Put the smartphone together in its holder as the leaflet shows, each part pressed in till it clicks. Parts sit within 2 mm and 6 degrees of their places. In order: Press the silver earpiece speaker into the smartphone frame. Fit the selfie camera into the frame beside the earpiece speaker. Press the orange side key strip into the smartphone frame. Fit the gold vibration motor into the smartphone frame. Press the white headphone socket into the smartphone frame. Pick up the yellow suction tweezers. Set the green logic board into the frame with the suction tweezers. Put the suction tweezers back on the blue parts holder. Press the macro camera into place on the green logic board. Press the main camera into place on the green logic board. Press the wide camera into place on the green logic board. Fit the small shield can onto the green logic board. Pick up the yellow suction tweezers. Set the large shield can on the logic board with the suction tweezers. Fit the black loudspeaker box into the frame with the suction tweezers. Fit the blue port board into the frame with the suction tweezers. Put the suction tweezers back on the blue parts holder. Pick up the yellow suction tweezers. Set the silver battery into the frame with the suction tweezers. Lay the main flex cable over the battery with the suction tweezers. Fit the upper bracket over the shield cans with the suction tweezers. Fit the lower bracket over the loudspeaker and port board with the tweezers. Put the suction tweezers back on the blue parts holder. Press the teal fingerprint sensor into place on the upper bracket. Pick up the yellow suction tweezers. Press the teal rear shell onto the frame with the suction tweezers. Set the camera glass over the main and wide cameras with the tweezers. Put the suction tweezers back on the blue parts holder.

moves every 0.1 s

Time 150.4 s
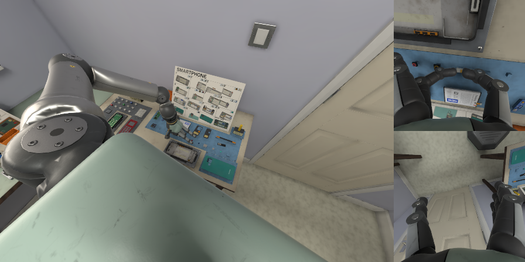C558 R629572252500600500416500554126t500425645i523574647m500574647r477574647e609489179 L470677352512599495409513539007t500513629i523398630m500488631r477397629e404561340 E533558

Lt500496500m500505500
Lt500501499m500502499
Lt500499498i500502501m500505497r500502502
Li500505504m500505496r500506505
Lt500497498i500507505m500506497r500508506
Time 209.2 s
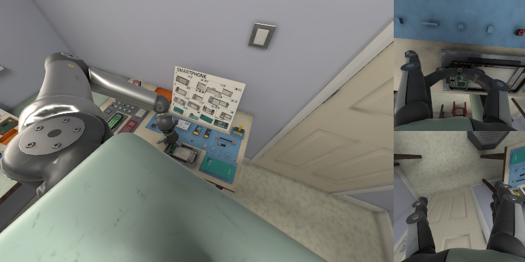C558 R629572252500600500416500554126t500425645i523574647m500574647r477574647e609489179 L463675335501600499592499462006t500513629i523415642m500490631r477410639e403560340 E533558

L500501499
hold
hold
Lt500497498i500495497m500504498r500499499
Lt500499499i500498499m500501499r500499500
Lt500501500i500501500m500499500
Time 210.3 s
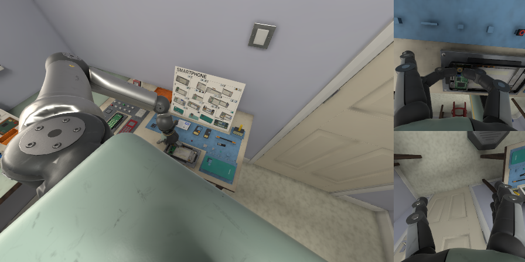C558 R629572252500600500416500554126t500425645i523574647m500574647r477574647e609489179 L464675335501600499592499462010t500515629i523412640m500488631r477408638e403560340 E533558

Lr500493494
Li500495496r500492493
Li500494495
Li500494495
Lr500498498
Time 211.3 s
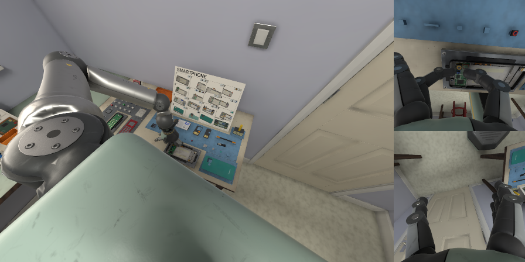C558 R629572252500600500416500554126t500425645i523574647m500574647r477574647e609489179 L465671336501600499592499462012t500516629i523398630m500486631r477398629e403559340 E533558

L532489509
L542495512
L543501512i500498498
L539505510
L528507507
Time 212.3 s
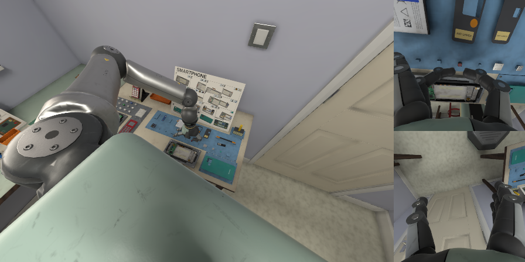C558 R629572252500600500416500554126t500425645i523574647m500574647r477574647e609489179 L490672343501600499592499462013t500516629i523399631m500485631r477398629e428561352 E533558

L500506499
L500511499
L499510500
L499506500
L500504499
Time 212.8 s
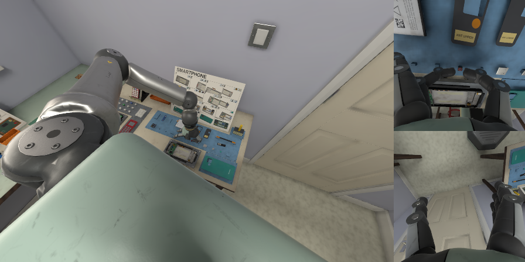C558 R629572252500600500416500554126t500425645i523574647m500574647r477574647e609489179 L490676343501600499592499462013t500516629i523399631m500485631r477398629e429563352 E533558

L500503499
hold
hold
Lt500498500i500498498m500502500
Lt500495500m500505500
hold
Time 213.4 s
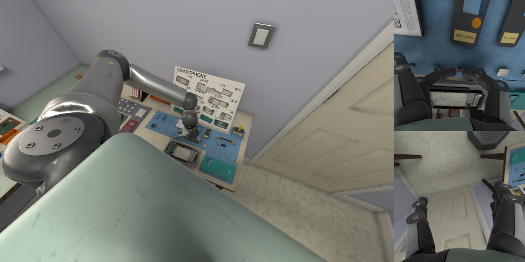C558 R629572252500600500416500554126t500425645i523574647m500574647r477574647e609489179 L490677343501600499592499462008t500514629i523399631m500488631r477398629e429564352 E533558

Lt500495500i500498498m500505500
Lt500496500m500505500
Lt500496500m500505500
Lt500500499i500498498m500503498r500500501
Lt500498497i500501500m500505496r500502502
Li500504503r500505505
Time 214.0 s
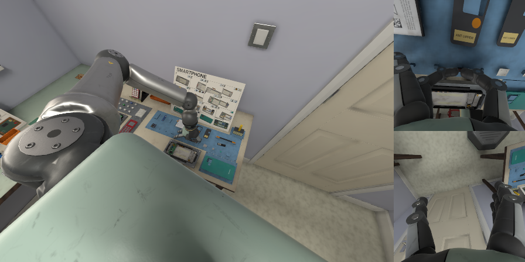C558 R629572252500600500416500554126t500425645i523574647m500574647r477574647e609489179 L490677343501600499592499462003t500512630i523401632m500491631r477398629e429564352 E533558

Lt500496497i500505504m500506497r500506505
Li500503503r500506505
Li500501501r500506505
Li500501500r500506505
Lr500507505
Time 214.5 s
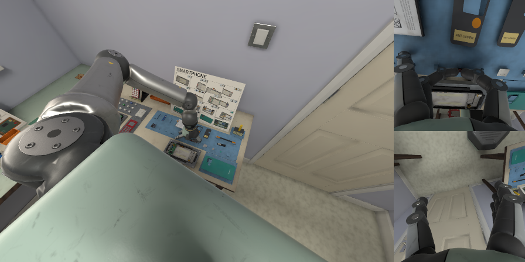C558 R629572252500600500416500554126t500425645i523574647m500574647r477574647e609489179 L490677343501600499592499462003t500512629i523408638m500491631r477405636e429564352 E533558

L499495499i500501501r500503502
L498489499i500505503
L493484497r500501501
L486482494i500503502r500503502
L473484490i500502501r500503502e474488493
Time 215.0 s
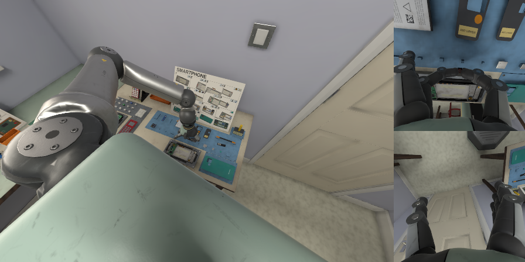C558 R629572252500600500416500554126t500425645i523574647m500574647r477574647e609489179 L487671342501600499592499462003t500512629i523413641m500491631r477410639e424561351 E533558

L463489486i500502501r500500499
L460495484i500502501r500500499
L463500485i500502501r500501500
L472503488i500502501r500505503
L481503492r500506503
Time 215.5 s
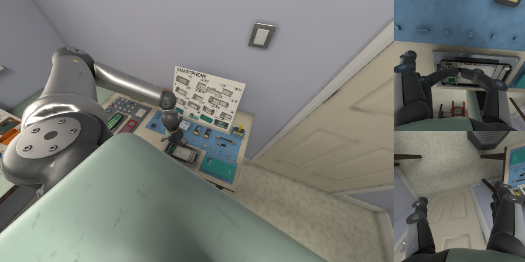C558 R629572252500600500416500554126t500425645i523574647m500574647r477574647e609489179 L469669335501600499592499462003t500512629i523415642m500491631r477413640e407558343 E533558

L490502496
L497500499
Li500502501
hold
L500500499
L500505499
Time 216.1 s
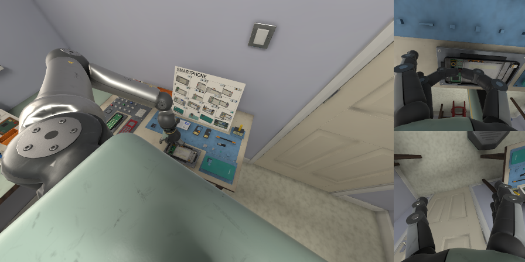C558 R629572252500600500416500554126t500425645i523574647m500574647r477574647e609489179 L467669334501600499592499462003t500512629i523418643m500491631r477418643e404558341 E533558

L500510499
L500510500
L499507500
L499505499
L500503499
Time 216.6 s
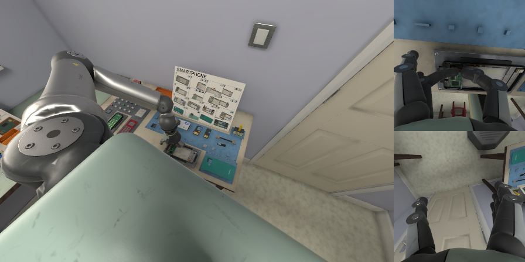C558 R629572252500600500416500554126t500425645i523574647m500574647r477574647e609489179 L467674334501600499592499462003t500512629i523418643m500491631r477418643e406560342 E533558

L500501499
hold
hold
Lt500497498m500505497
Lt500499499m500502499
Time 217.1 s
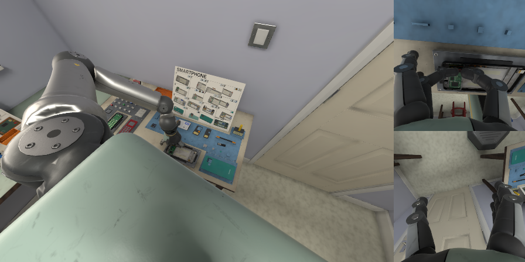C558 R629572252500600500416500554126t500425645i523574647m500574647r477574647e609489179 L467674334501600499592499462003t500512629i523418643m500491631r477418643e406560342 E533558

Lt500501500m500499500
hold
Lt500501500m500498500
Lt500503500i500493496m500496500r500493496
Lt500504500i500490494m500495500r500490494
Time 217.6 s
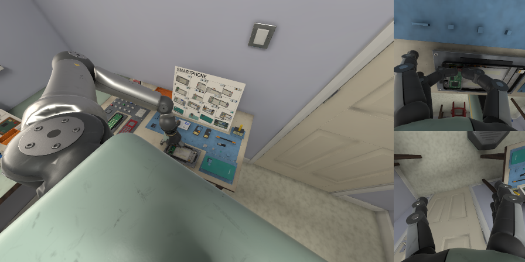C558 R629572252500600500416500554126t500425645i523574647m500574647r477574647e609489179 L467674334501600499592499462006t500513629i523417643m500489631r477417642e406560342 E533558

Lt500503500i500487491r500489493
Li500488491m500498500r500490493
Li500490492r500492494
Lr500494496
Li500496497r500496497
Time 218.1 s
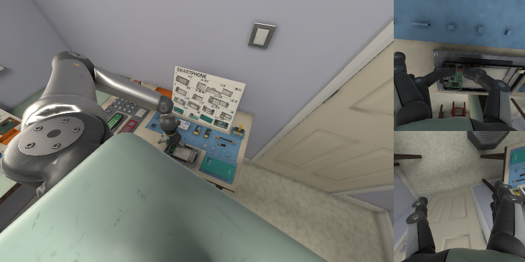C558 R629572252500600500416500554126t500425645i523574647m500574647r477574647e609489179 L467674334501600499592499462012t500516629i523401632m500486631r477403633e406560342 E533558

Li500497498r500497498
Lr500496497
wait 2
L499495499
L501490499t500501500m500499500
L509485499
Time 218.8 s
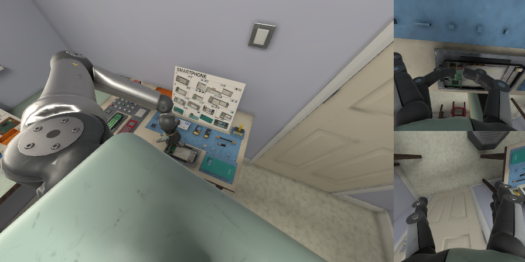C558 R629572252500600500416500554126t500425645i523574647m500574647r477574647e609489179 L467672334501600499592499462012t500516629i523398629m500486631r477398629e405559342 E533558

L520482498
L535486496e536498519
L548493495e552500525
L555497495
L556499494
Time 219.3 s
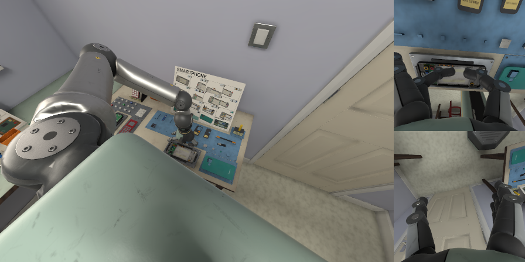C558 R629572252501600500416500554126t500425645i523574647m500574647r477574647e609489180 L484667333501600499592499462014t500517629i523398629m500485631r477398629e426559351 E533558

L555499494
L554500494
L551504495
L546509495e550507499
L534511496
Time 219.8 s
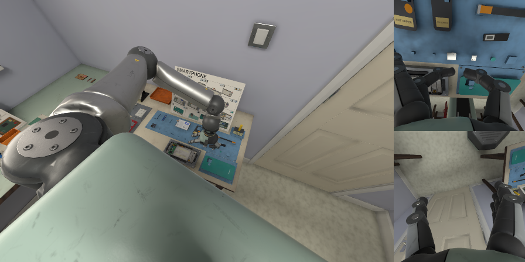C558 R629572252500600500416500554126t500425645i523574647m500574647r477574647e609489179 L515669331500600499592500462014t500517629i523398630m500485631r477398629e456563355 E533558

L522511497
L509507499
hold
hold
L499499500
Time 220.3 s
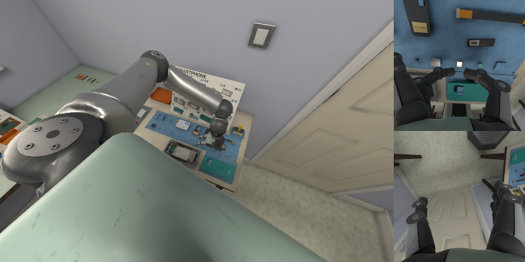C558 R629572252500600500416500554126t500425645i523574647m500574647r477574647e609489179 L521672330500600499592499462014t500517629i523398630m500485631r477398629e462565354 E533558

L500500500
L499505500
L498510500
L498510500
L499508500
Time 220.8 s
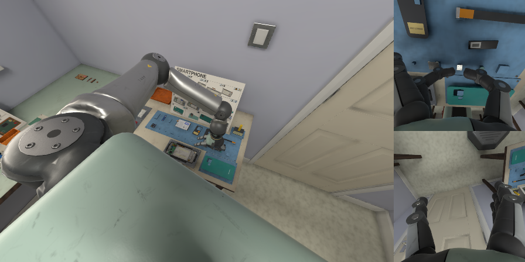C558 R629572252500600500416500554126t500425645i523574647m500574647r477574647e609489179 L521675330500600499592499462014t500517629i523398630m500485631r477398629e462567353 E533558

L499505500
L499503500
hold
hold
Lt500498500m500502500
Lt500495500m500506500
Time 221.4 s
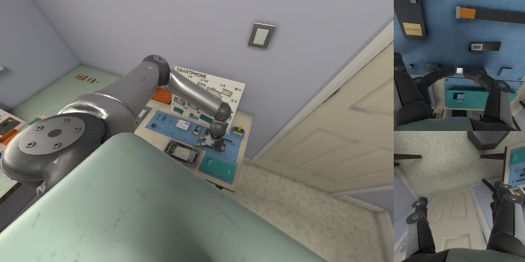C558 R629572252500600500416500554126t500425645i523574647m500574647r477574647e609489179 L521677330500600499592499462014t500517629i523398630m500485631r477398629e462568353 E533558

hold
Lt500495500m500506500
Lt500496500m500506500
Lt500500499m500503498
Lt500498498i500504503m500506496r500504504
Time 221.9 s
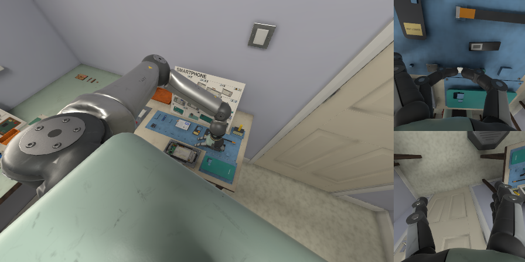C558 R629572252500600500416500554126t500425645i523574647m500574647r477574647e609489179 L521677331500600499592499462005t500513630i523398630m500491632r477398629e462568353 E533558

Lt500498497i500506505r500506505
Lt500496497i500506505m500506496r500506505
Li500506505m500506497r500506505
Lt500496498i500506505r500506505
Li500507505r500507505
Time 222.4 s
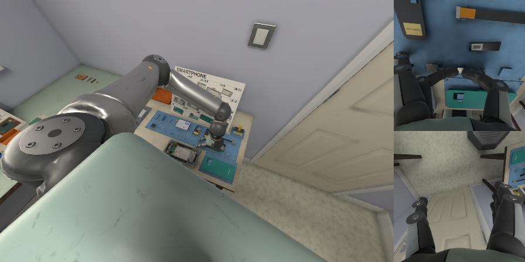C558 R629572252500600500416500554126t500425645i523574647m500574647r477574647e609489179 L521677330500600499592499462005t500513629i523406637m500491631r477406636e462568353 E533558

Li500506504r500504503
L499499499i500503502
L499495499i500504502r500502501
L498490499
L494483500
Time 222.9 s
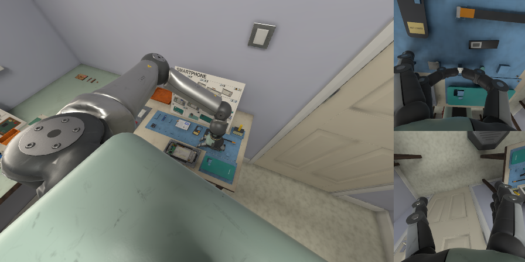C558 R629572252500600500416500554126t500425645i523574647m500574647r477574647e609489179 L521675330500600499592499462005t500513629i523412640m500491631r477410639e462567353 E533558

L488477500i500504502r500503502
L475478499i500505503r500504502
L461483500
L452491499
L447497499r500503502
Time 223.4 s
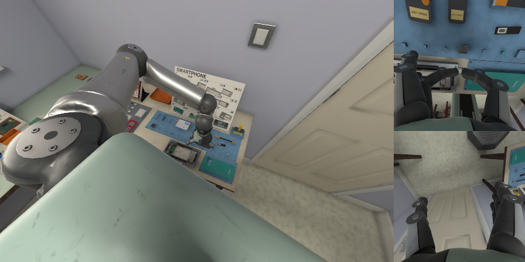C558 R629572252500600500416500554126t500425645i523574647m500574647r477574647e609489179 L503666330501600499592499462005t500513629i523417643m500491631r477415641e445561355 E533558

L445500499
L445500499
L446499499e444492485
L446500499
L449503499r500499499
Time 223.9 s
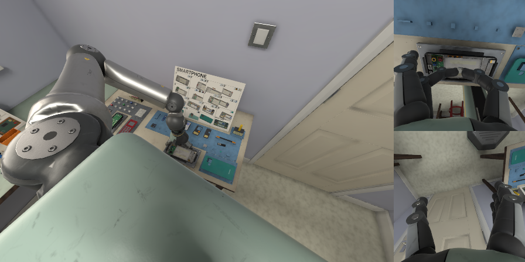C558 R629572252500600500416500554126t500425645i523574647m500574647r477574647e609489179 L474666329501600499592499462004t500513629i523418643m500491631r477417643e415558347 E533558

L453507498
L464509499
L477508500r500501500
L489505500
hold
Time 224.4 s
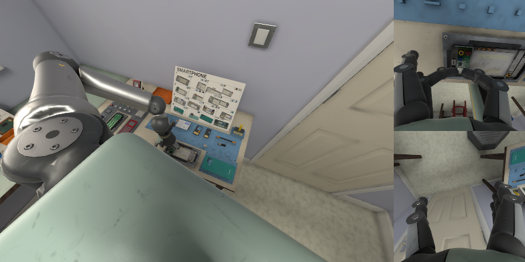C558 R630572252500600500416500554126t500425645i523574647m500574647r477574647e609489180 L461670329501600499592499462004t500513629i523418643m500491631r477418643e399558337 E533558

L500500499
hold
hold
hold
L500505500
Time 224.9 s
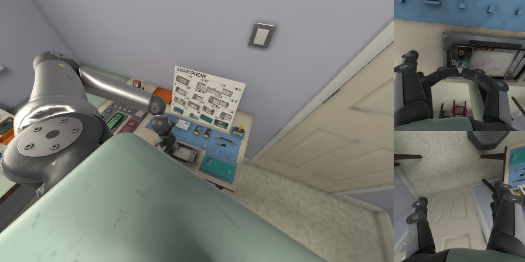C558 R629572252500600500416500554126t500425645i523574647m500574647r477574647e609489180 L461670329501600499592499462004t500513629i523418643m500491631r477418643e399558337 E533558

L500511500
L500511499
L500507499
L500504499
L499502499
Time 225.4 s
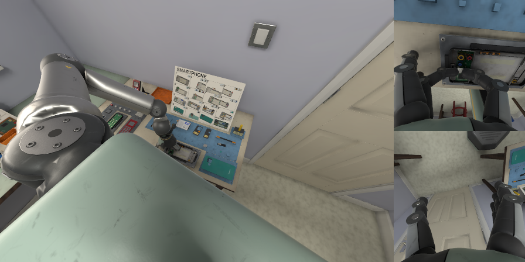C558 R629572252500600500416500554126t500425645i523574647m500574647r477574647e609489179 L461675329501600499592499462004t500513629i523418643m500491631r477418643e400560338 E533558

hold
hold
Lt500497498m500504498
Lt500499499m500501499
Lt500501500m500499500
hold
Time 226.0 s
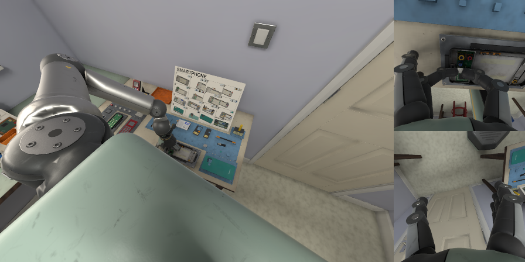C558 R629572252500600500416500554126t500425645i523574647m500574647r477574647e609489180 L461675329501600499592499462005t500513629i523418643m500491631r477418643e400560338 E533558

Lt500502500m500499500
Lt500502500m500498500
Lt500504500m500496500
Lt500502500
hold
Lm500498501
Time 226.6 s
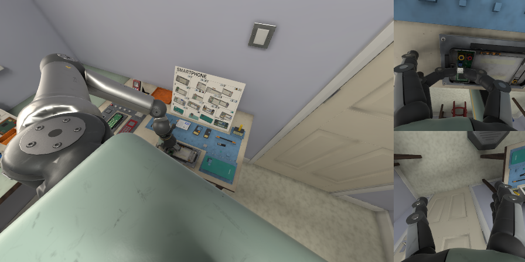C558 R629572252500600500416500554126t500425645i523574647m500574647r477574647e609489180 L461675329501600499592499462011t500517629i523418643m500488630r477418643e400560338 E533558

Lm500498501
hold
Lm500498501
Lm500498501
hold
Lm500498501
L499495499
L500489499t500501500m500496501
L506481501500498500500t500504500i500490494m500494500r500490494
L514475504500495500500t500507500i500487491m500493500r500487492
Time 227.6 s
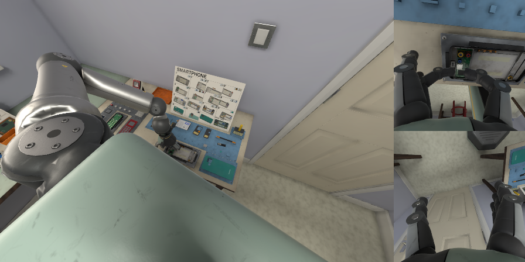C558 R629572252500600500416500554126t500425645i523574647m500574647r477574647e609489179 L462670329501600499593499463016t500517629i523416643m500484631r477416642e400558338 E533558

L530477508499487500500t500506500i500487491m500495499r500487491e526493518
L544483511499479500500i500488491r500490493e544494527
L553487513499474501500r500492494
L556489513499471501500i500494496r500493495
L555490513499471501500i500497497
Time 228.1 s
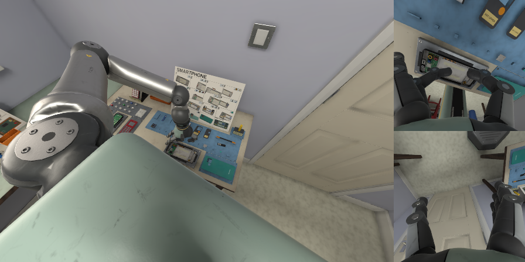C558 R629572252500600500416500554126t500425645i523574647m500574647r477574647e609489179 L485662336500600498600500501026t500523629i523399631m500479631r477400631e421557350 E533558

L555490513500470501500i500498498
L555490513500470501500
L555490513500471500500
L555490513500471500500e551499504
L554491513500471501500e553497501
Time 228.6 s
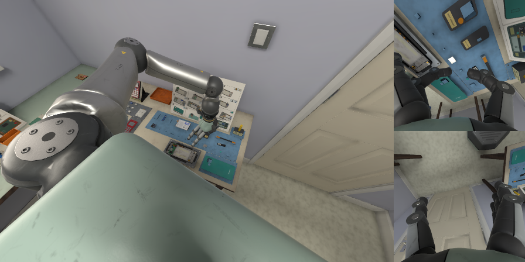C558 R629572252501600500416500554126t500425645i523574647m500574647r477574647e609489179 L515657344500600497584502554027t500524629i523398629m500479631r477397629e449557355 E533558

L554490514500471501500e556490498
L555490515500471501500e556489494
L555491515500473501500e555489489
L553494516500477500500e553494486
L550497518501483500500
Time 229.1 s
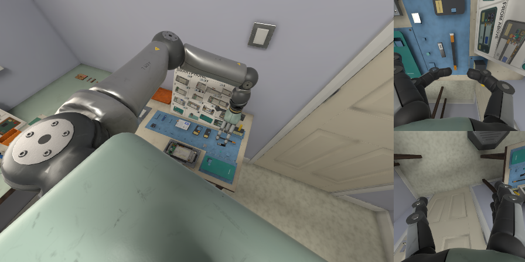C558 R629572252500600500416500554126t500425645i523574647m500574647r477574647e608489179 L545652352499600495547505588027t500524629i523398629m500479631r477397629e478552352 E533558

L544501517501490500500
L533503514
L521502510501499499500
L509501505
hold
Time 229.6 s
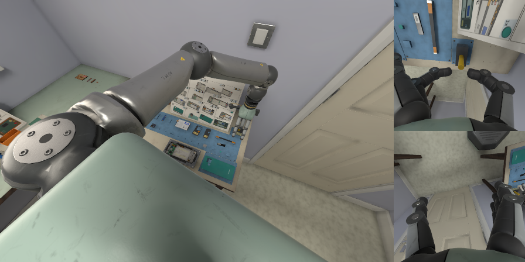C558 R629572252500600500416500554126t500425645i523574647m500574647r477574647e608489179 L561653359499600496538504592027t500524629i523398629m500479631r477397629e495554344 E533558

L498499500
L498499500500500500500
hold
hold
hold
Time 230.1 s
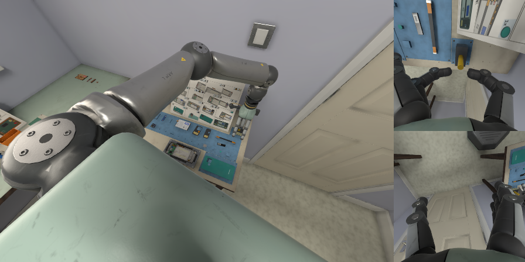C558 R629572252500600500416500554126t500425645i523574647m500574647r477574647e608489179 L561653359499600496538504592027t500524629i523398629m500479631r477397629e496554343 E533558

hold
hold
L497499500
hold
hold
hold
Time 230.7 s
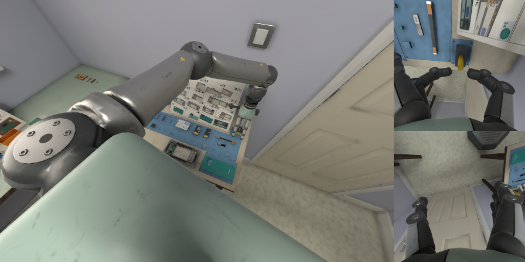C558 R629572252500600500416500554126t500425645i523574647m500574647r477574647e608489179 L560653359499600496538504592027t500524629i523398629m500479631r477397629e495554344 E533558

L501507498
L503514497
L502519498
L501520499
L499518499
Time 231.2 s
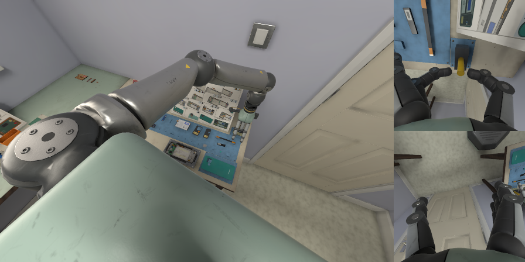C558 R629572252500600500416500554126t500425645i523574647m500574647r477574647e608489179 L562661358499600496538505592027t500524629i523398629m500479631r477397629e499559341 E533558

L498512500
L499506499
L499501499
hold
Lt500498500m500502500
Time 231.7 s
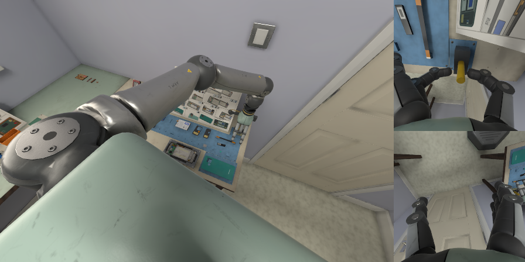C558 R629572252500600500416500554126t500425645i523574647m500574647r477574647e608489179 L562665358499600496538504592027t500524629i523398629m500479631r477397629e499562340 E533558

Lt500495500m500505500
Lt500495500
Lt500495500m500505500
Lm500505500
Lt500497500m500505500
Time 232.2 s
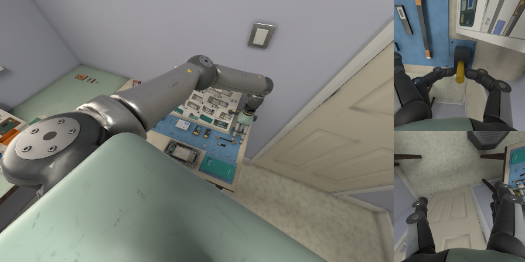C558 R629572252500600500416500554126t500425645i523574647m500574647r477574647e608489179 L562665358499600496538504592015t500518629i523398629m500485631r477397629e499562340 E533558

Lt500497500m500505500
Lt500496500m500505500
Lt500501500m500501500
Lt500493495i500502502m500512492r500501501
Lt500486489i500504504m500523482r500504504
Lt500480484i500506505m500529474r500507506
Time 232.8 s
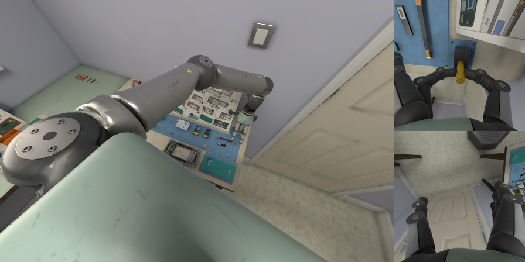C558 R629572252500600500416500554126t500425645i523574647m500574647r477574647e608489179 L562665358499600496538504592008t500516628i523399630m500490629r477398630e499562340 E533558

Lt500481486i500506505m500528477r500507506
Lt500480486i500506505m500530476r500507505
Li500506505r500507505
Li500507505r500506504
Lr500507504
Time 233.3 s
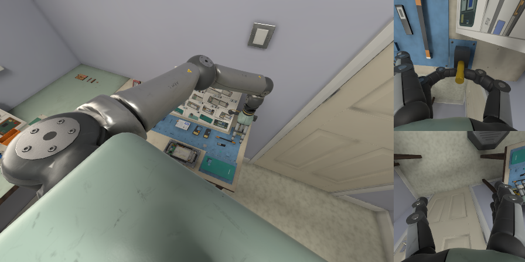C558 R629572252500600500416500554126t500425645i523574647m500574647r477574647e608489179 L562665358499600496538504592008t500515628i523407638m500490630r477409638e499562340 E533558

Lr500507504
L498494500i500504503r500506504
L498489500i500505503r500506503
L499485500
L499482499i500501500r500502501
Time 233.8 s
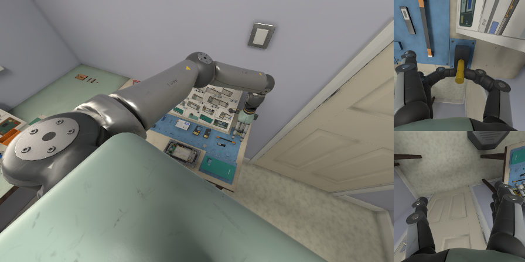C558 R629572252500600500416500554126t500425645i523574647m500574647r477574647e608489179 L562661358499600496538504592008t500515628i523415642m500490630r477418644e498559341 E533558

L498481499i500501500r500503501
L496482499i500502501r500503501
L487484497
L475488493i500504502m500530475r500502501
L461493491
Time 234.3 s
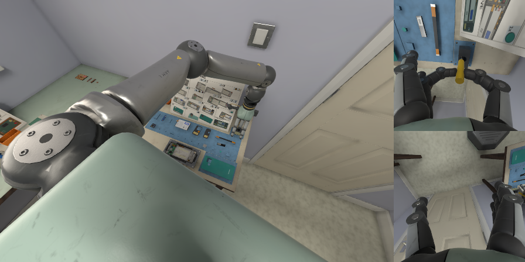C558 R629572252500600500416500554126t500425645i523574647m500574647r477574647e608489179 L557653357499600496538504592008t500515628i523417643m500490630r477422645e490554346 E533558

L452498488
L447500486e451496517
L446500485i500502501
L447500485
L446501486
